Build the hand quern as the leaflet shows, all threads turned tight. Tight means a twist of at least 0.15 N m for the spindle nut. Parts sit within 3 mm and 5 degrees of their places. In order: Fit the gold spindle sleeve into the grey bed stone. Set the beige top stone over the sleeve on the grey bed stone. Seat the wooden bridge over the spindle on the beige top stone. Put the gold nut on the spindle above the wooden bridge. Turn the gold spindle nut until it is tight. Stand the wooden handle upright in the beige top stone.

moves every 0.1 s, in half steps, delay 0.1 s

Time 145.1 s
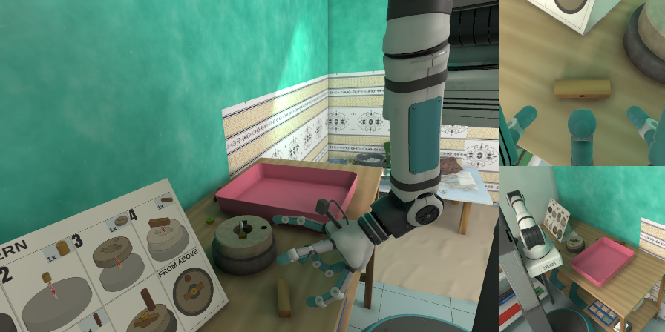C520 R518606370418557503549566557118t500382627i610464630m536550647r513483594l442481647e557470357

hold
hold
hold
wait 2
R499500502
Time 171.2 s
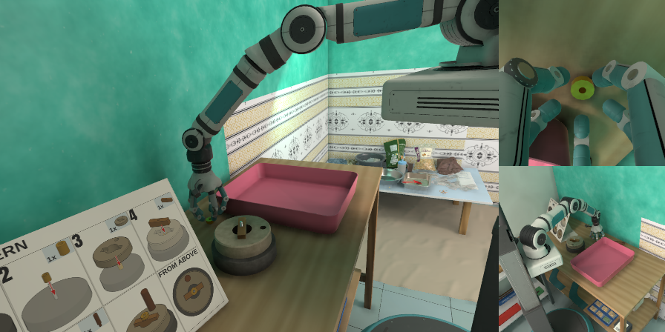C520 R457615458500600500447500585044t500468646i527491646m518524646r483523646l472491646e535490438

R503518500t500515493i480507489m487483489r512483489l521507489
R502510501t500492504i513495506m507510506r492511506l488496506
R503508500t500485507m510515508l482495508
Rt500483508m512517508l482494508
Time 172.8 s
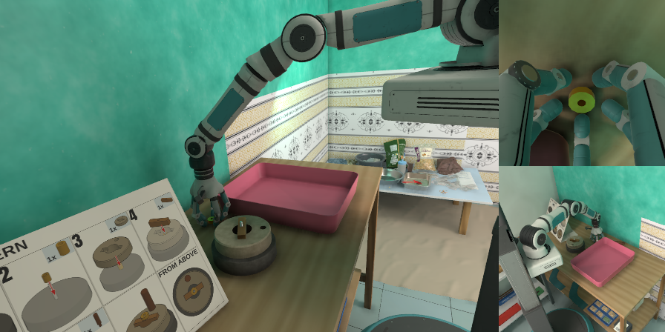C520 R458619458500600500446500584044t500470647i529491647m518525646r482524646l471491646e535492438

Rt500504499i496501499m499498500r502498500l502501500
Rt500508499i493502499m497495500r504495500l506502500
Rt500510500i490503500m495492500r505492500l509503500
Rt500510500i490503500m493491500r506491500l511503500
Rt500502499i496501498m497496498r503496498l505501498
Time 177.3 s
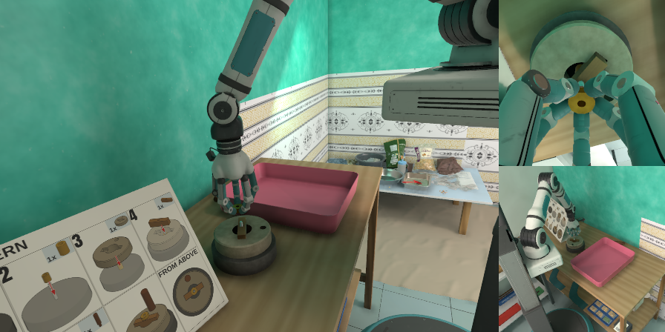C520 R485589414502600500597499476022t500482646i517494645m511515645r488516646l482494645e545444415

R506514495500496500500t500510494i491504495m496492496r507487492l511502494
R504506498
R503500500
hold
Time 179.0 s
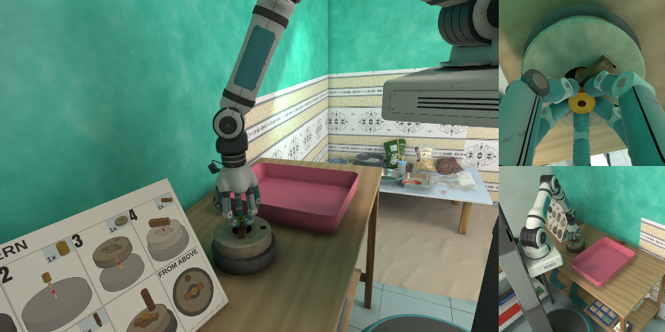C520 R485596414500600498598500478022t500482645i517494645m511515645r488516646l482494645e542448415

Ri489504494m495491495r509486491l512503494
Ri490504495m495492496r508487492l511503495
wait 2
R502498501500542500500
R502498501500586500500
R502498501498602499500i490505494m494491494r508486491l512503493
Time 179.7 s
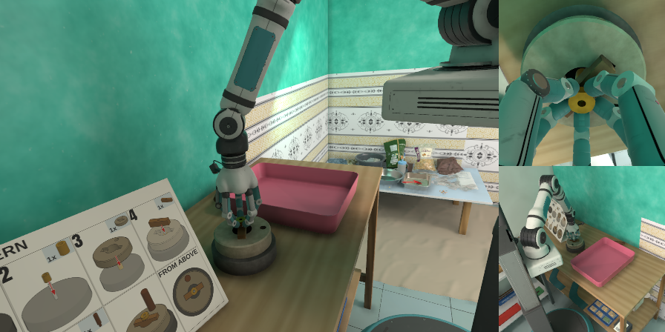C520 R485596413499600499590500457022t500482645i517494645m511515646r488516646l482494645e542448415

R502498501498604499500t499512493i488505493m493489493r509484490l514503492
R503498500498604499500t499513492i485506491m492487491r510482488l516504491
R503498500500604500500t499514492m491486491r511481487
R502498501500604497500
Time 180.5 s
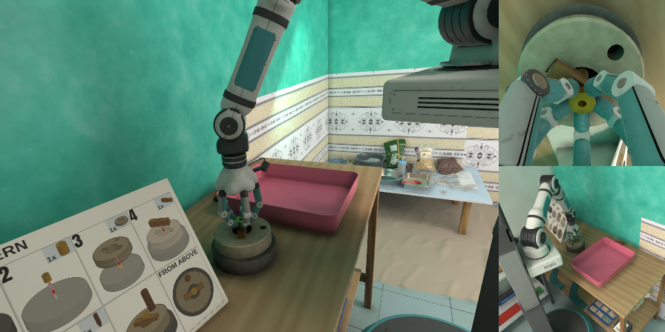C520 R485596413499600498458498409022t500482645i517494645m512515645r488516645l483494645e542448415

R500498500501604498500
R500498500498604499500
R502498501498604499500
R502498501498604499500i485508491m490488491
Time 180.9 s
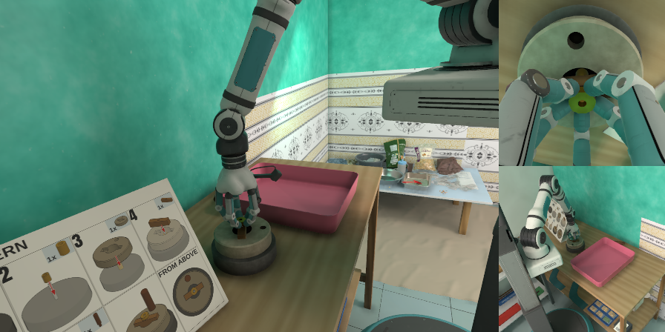C520 R486596413499600499406499466021t500482645i517493645m512515645r489516645l483494645e542448415

R502498501498604499500
R502498501500604500500
R502498501500602500500
R502498501498602499500
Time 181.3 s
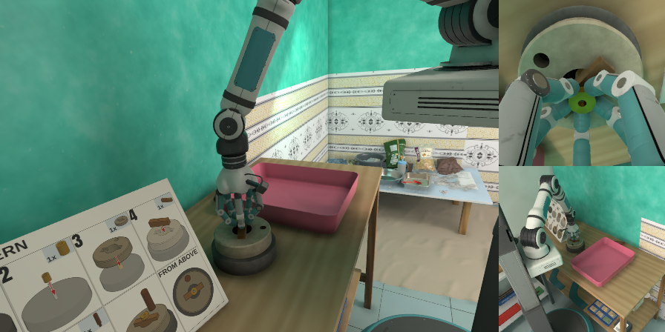C520 R486596413499600499406500534021t500482645i517494645m511515645r489516645l483494645e542448415

R502498501498604499500
R502498501498604499500
R502498501500604500500
R502498501500604500500
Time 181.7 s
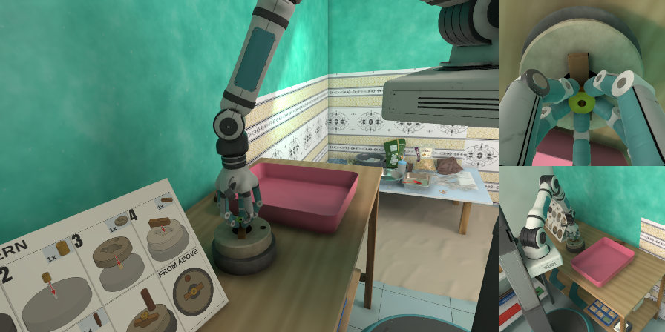C520 R485596413499600498466501594021t500482645i517494645m511515645r488515645l483494645e542448415

R502498501498604499500
R502498501498604499500
R502498501498598499500
R502498501500574500500
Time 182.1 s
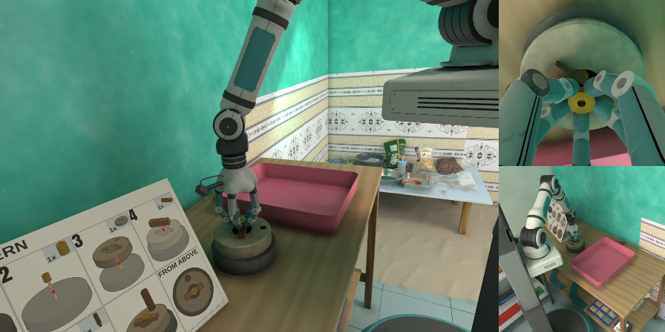C520 R485597413499600498543502590021t500482645i517494645m511515645r488515645l483494645e542448415

R502498501500548500500
R502498501500536500500
R502498501500534500500
R503498500500534500500m492488492r512483488
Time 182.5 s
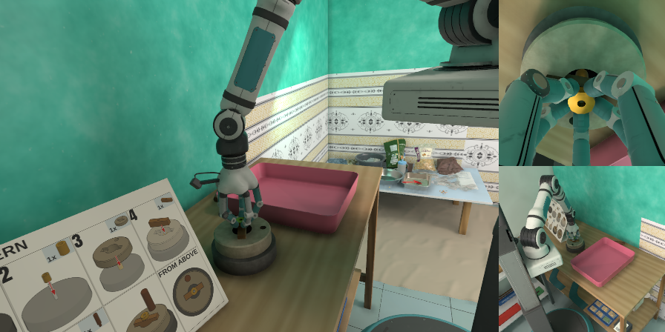C520 R485597413499600498573502568021t500482645i517494645m510515645r488515645l482494645e542448415

R502498501500538500500
R502498501500562500500
R502498501498582499500t499513493i487507493m494489494r510484490l515503493
R502498501498558499500t499514492i486507491m492487492r511482488l517503491
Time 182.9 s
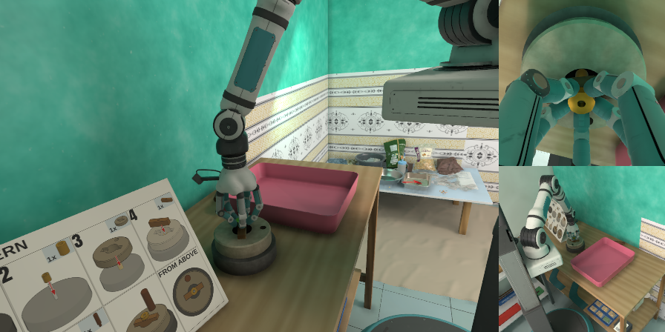C520 R485597413499600499591501542021t500482645i517494645m510515645r488516645l482494645e542448415

hold
R503498500502502501500
Rt499514492
Rt499512493i489506493m494490494r510484489l514503492
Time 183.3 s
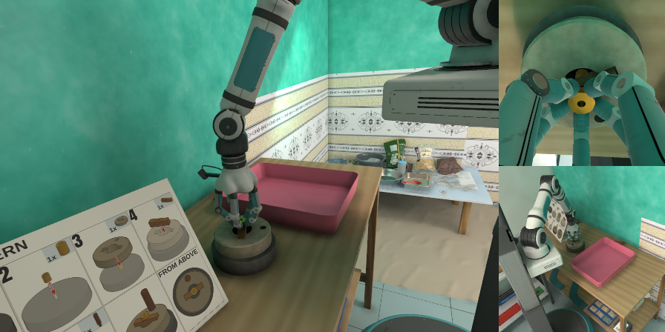C520 R485597413499600498599501517022t500482645i517494645m511515645r488516646l482494645e542448415

Rt500508496i494504496m497494497r506490494l508502496
R502498501500498500500t500503499i498501499m499498499r502496498l503501499
R502498501500496500500t500499500i499500500m500500499r499500500l500499500
R503498500500492500500i500499500m500500499
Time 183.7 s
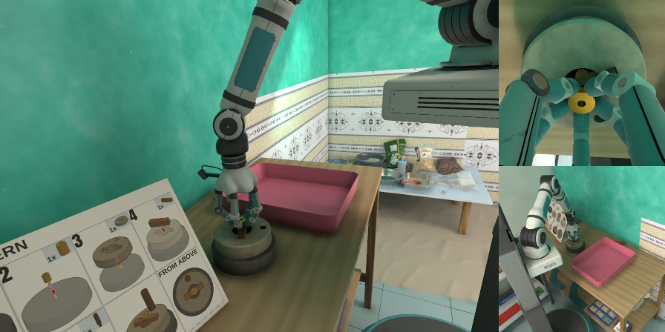C520 R485596413499600499598501519024t500481646i518494645m511516645r487517646l481493646e542448415

R503498500500484500500i501500500m501500500r500500499l500499500
R503498500500464500500t500499499m501500500r500501499l499500499
R503498500500442503500t500497499i503499499m502502500r499502499l497500499
R503496500500420503500m502502500r499502500
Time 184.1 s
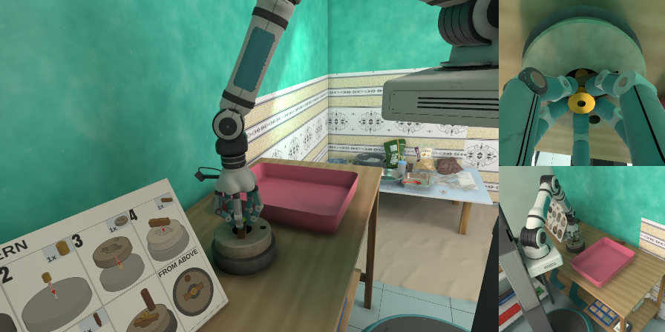C520 R485597413499600499590501544027t500479645i519494645m512518645r486518645l480492645e542448415

R503494500502404501500t500498500i502499500
R503494500502396501500
R503496500502394501500t500499501i502499501m501501501r500501501l498499501
R503496502502394501500t500498501i503499501m501501501r499502501
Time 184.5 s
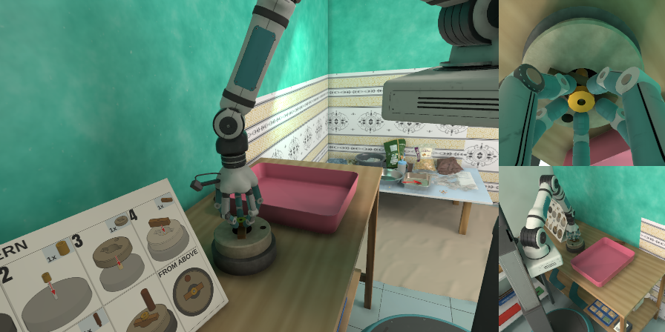C520 R485596413499600499535501594031t500477645i521493645m514519646r485519646l478492645e542448415

R502496501500396500500t500498501m501502501l498500501
R503498500500396500500m501501500
R503498500500394503500t500499501l499500501
R503498500500394503500
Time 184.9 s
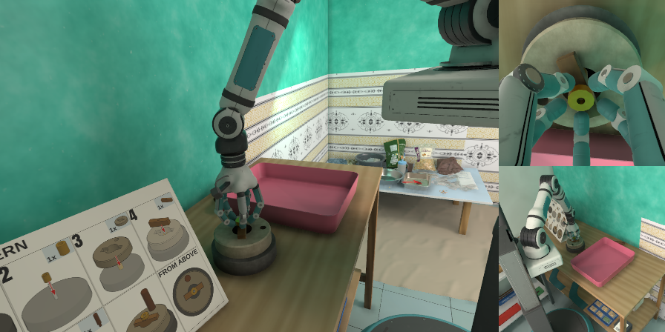C520 R485596413499600499457501590035t500475646i524492646m515521646r485520646l476492646e542448415

R503498500502396501500
R503498500500396500500
R503498500500394500500i501500501
R502498501502394501500
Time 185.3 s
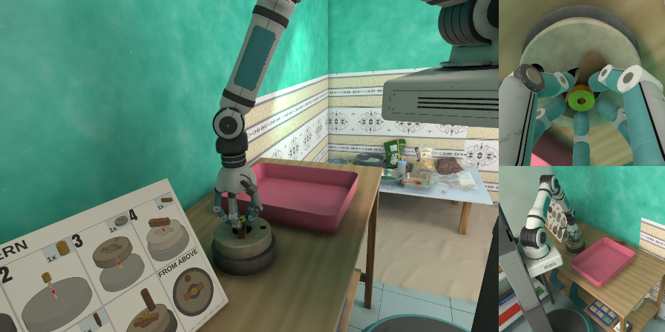C520 R485596413500600499405500532035t500474647i524492646m515521646r485520646l476492647e542448415

R503498500502396501500
R503498500502396501500
R503498500502394501500
R503496500500394500500
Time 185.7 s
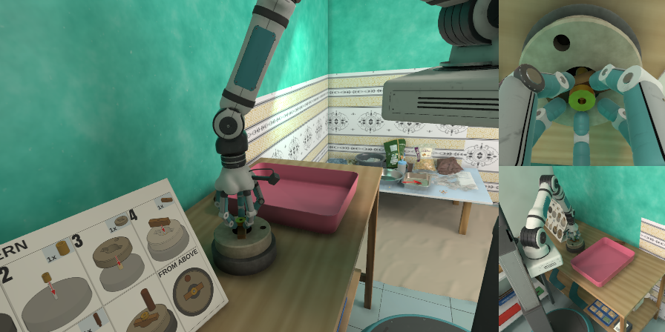C520 R485596413499600500411499455035t500474647i525492647m515521646r485520646l476492647e542448415

R503496500500396500500
R502498501502396501500
R503498500502396501500
R503498500500394500500
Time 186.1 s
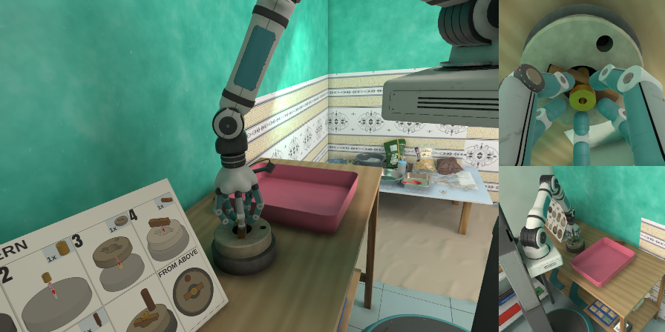C520 R485596413500600500461500408035t500474647i525492647m515521646r485520646l476492647e542448415

R503498500500394500500
R504498501500396500500
R504500501500396500500
R503500500502396501500
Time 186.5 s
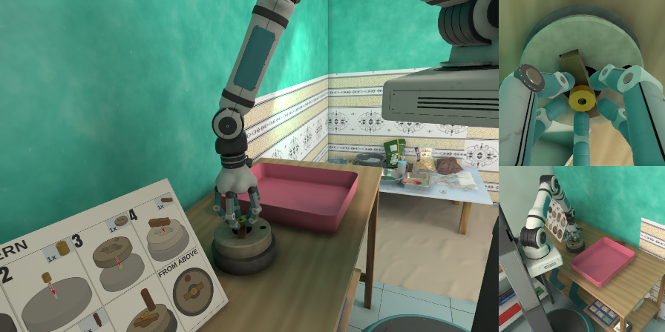C520 R485596413500600500547499412035t500474647i525492647m515521646r485520646l476492647e542448415

R503500500502394501500
R503500500500394500500
R502500501500402500500
R502498501499440502500
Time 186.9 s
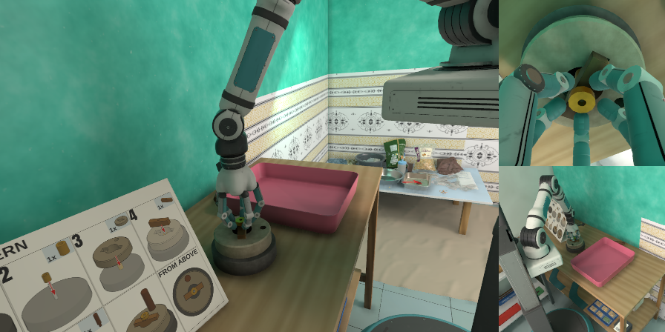C520 R485596413500600500596500470035t500474647i525492647m515521646r485520646l476492647e542449414

R503498500499480502500
R503498500500498500500
hold
hold
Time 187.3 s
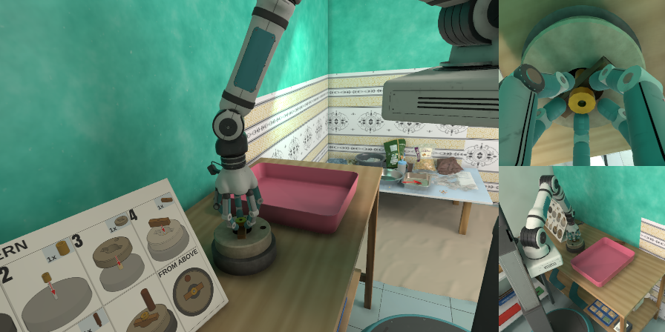C520 R485597413500600500598500479035t500474647i525492647m515521646r485520646l476492647e542449415

R503498500500502500500t500502500i498501500r501499501l502501500
R504498501500504500500t500505500i495502500m498497501r503497501l505502500
R504498501500508500500t500505500i495502500r503496500l505502500
R503496500500516500500t500505500i494502500m498496501r504495500l505502500
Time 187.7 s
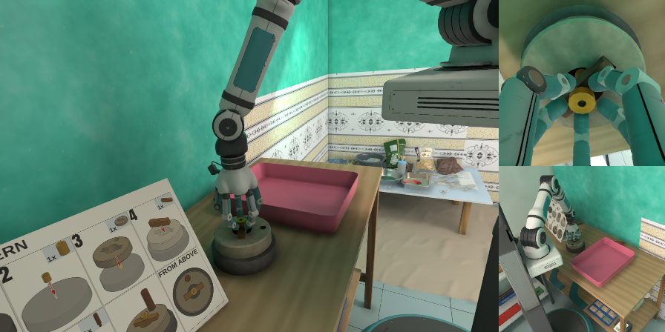C520 R485597413500600500597500477031t500477647i522493647m514520647r486519647l478493647e542449415

R503496500500536500500t500505500i495501500m497495500r504495500l505501500
R503498500500558500500t500503499i496501498m497496498r503497498l505501498
R503498500500580500500t500506496i491503494m494493494r505492494l509503494
R503500500500596500500t500509494i487505492m491489492r508488492l513504492
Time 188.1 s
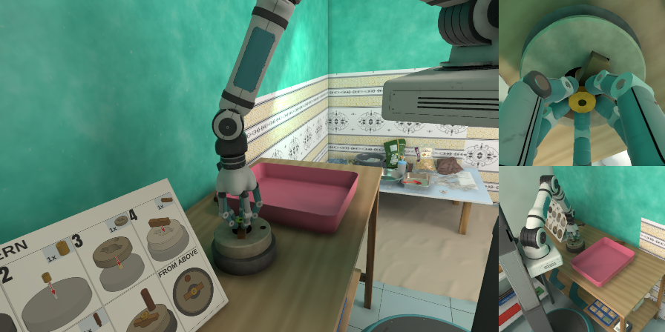C520 R485597413500600500579500439023t500480647i518494647m512516647r489516647l482494647e542449415

R502498501500604500500t500511494i486505492m491488492r508488492l514505492
R503496500500604500500t500512493i483506490m489486490r510485490l517506490
R503496500502604501500t500513493i482506489m488485489r510484489l518506489
R503496500500604500500
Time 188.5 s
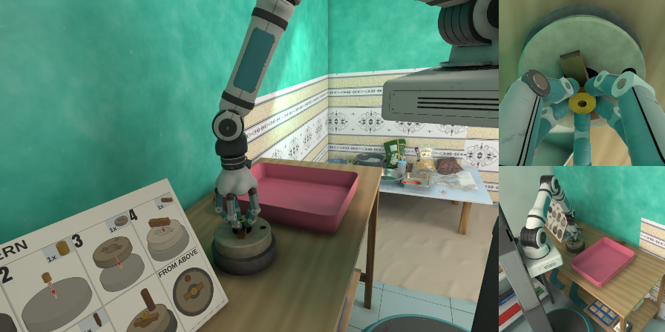C520 R485597413500600500512500401022t500482646i518494646m512516646r490515646l483494646e542449414

R503496500500604500500
R503496500500606500500i482506489
R503496500500606500500
R503496500500604500500
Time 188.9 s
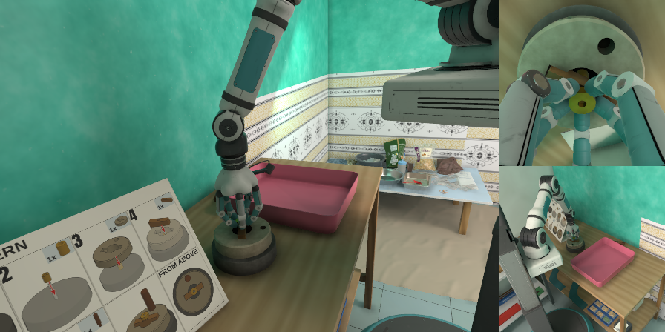C520 R485597413500600500438500422021t500482646i518495646m512516646r489515646l483494646e542449415

R503496500500604500500
R503496500500604500500
R502496501500604500500
R502496501500604500500
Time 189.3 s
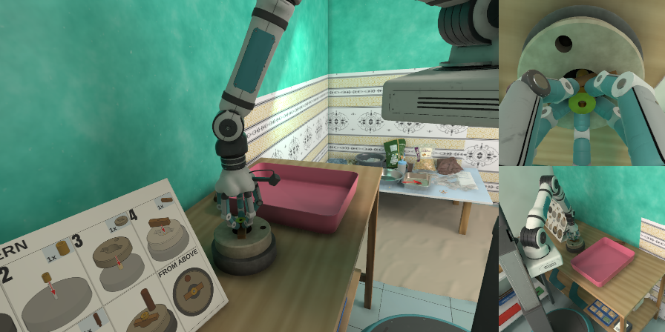C520 R485597413500600500402500479021t500482646i518495646m512516646r489515646l483494646e542449414

R503496500499606502500l517508489
R503496500499606502500
R502496501500604500500
R502496501500604500500
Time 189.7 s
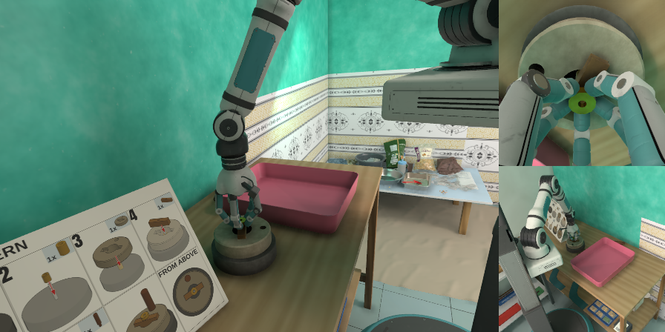C520 R486597413500600500423500563021t500482646i518494646m512516646r489515646l483494646e542449415

R502496501500604500500
R502496501500600500500
R502496501500576500500
R502496501500550500500
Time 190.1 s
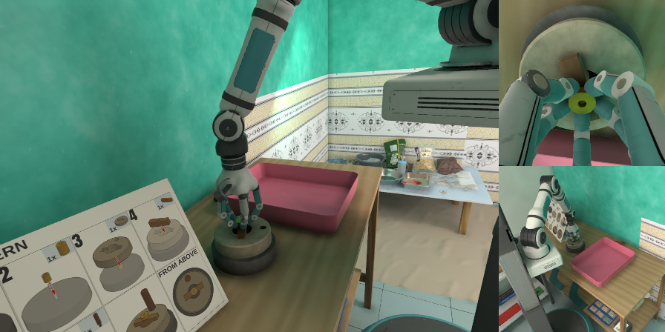C520 R485597413500600500482500598021t500482646i517494646m512516646r489515646l483494646e542449415

R503498500500500500500m489485490r510484489
hold
hold
hold
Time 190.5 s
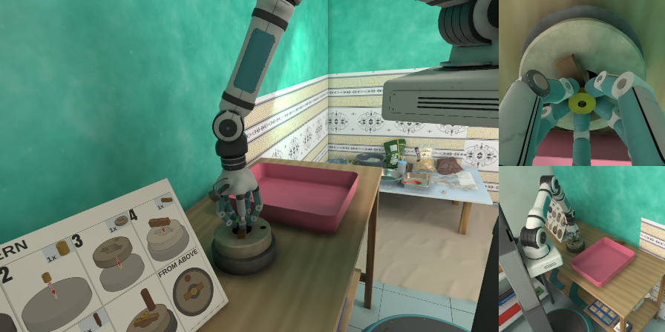C520 R485597413500600500482500598021t500482646i518495646m512516646r489515646l483494646e542449415

hold
R502498501500506500500
R502498501500542500500
R503498500500582500500
R503498500500600500500
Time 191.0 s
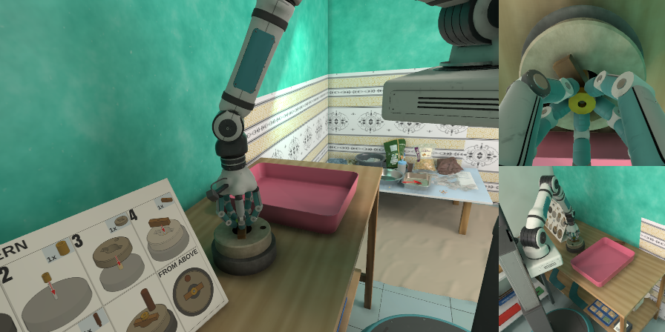C520 R485597413501600500495500600021t500482646i517495646m512515646r489515646l483494646e542449415

R503498500500602500500
R504498501500602500500
R504498501500602500500
R503498500500602500500t500513492i481505489m490485490l517509489
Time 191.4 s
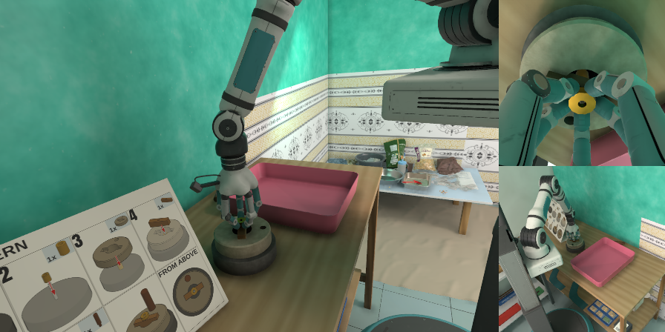C520 R485597413500600499566500575021t500482646i517495646m512515646r489515646l483494646e542449415

R503498500500596500500
R504498501500560500500
hold
R504498501500504500500
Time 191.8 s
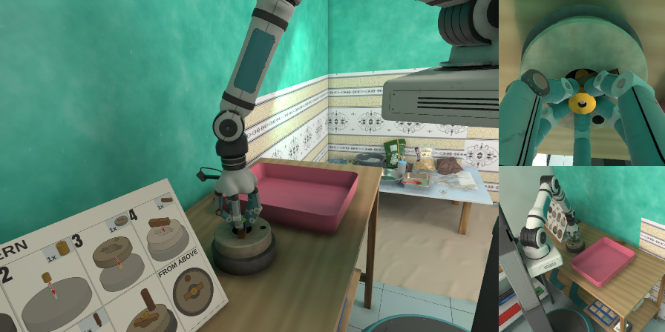C520 R485597413500600499598500521021t500482645i517494646m512515646r490515646l483495646e542449415

hold
hold
R503498500500496500500t500510495i486504492m491489493r507487492l513506493
R503498500500494500500t500504499i495502498m497496498r502496498l505502498
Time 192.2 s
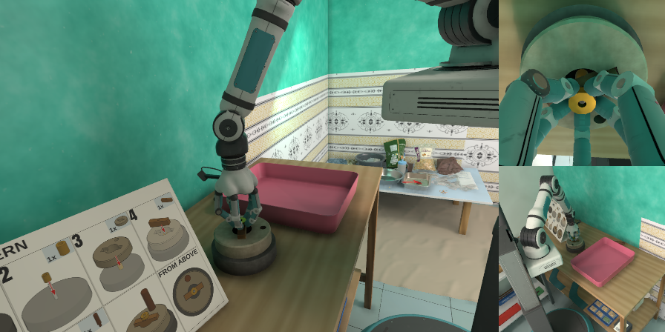C520 R485597413500600499598500519021t500482645i517494646m512515646r490515646l483495646e542449415

R504496501500490500500t500499500i500499500m501500500r500501500l499500500
R503498500500484500500i501500500m501500500
R503498500500466500500t500499499m501500499r500501499
R503496500500442500500i500500499m501501499l499501499
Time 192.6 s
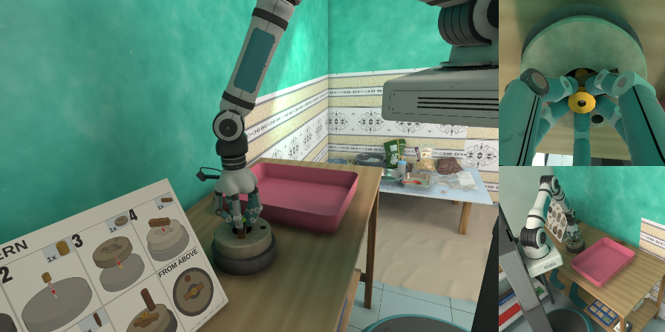C520 R485597413500600499596500527025t500480646i519494646m513516646r488516646l481493646e542449415

R502496501502418501500t500497500i502499500m502502500r498502500l497500500
R502496501502404501500t500497500i503498499m502503500r498503500l497500499
R503494500500398500500i503498499m501502500
R503494500500396500500i503499500r499502500l498499500
